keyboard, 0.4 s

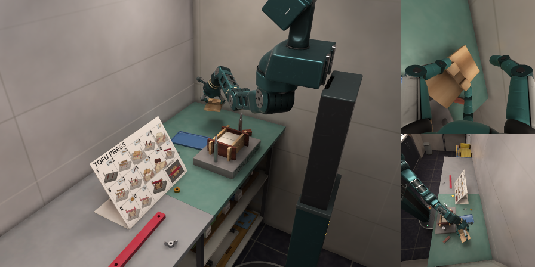R 72 804 1683, 15 74 65, 93 -34 18, 83, tips 0 -45 152, 48 28 153, -42 24 152. Base. Camera 1001, 0 53 85, 100 1 0

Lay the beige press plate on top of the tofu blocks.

> d1 r1 s14 e1 x15
